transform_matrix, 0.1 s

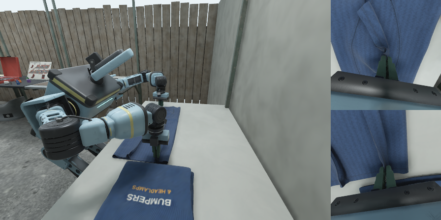R 551 -230 30, 0 -1 -100, 100 1 0, 4. L 466 275 50, -1 0 -100, -99 17 1, 3. Base. Camera 689 -752 481, -17 90 -39, 98 18 0
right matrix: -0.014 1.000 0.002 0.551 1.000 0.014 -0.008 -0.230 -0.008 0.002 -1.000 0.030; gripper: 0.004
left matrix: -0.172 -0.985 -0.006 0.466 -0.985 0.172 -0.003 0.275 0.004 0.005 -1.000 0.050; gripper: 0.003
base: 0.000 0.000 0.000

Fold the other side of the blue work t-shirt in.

right matrix: -0.014 1.000 0.003 0.551 1.000 0.014 -0.008 -0.229 -0.008 0.003 -1.000 0.028; gripper: 0.000
left matrix: -0.192 -0.981 -0.006 0.464 -0.981 0.192 -0.004 0.275 0.005 0.005 -1.000 0.041; gripper: 0.000
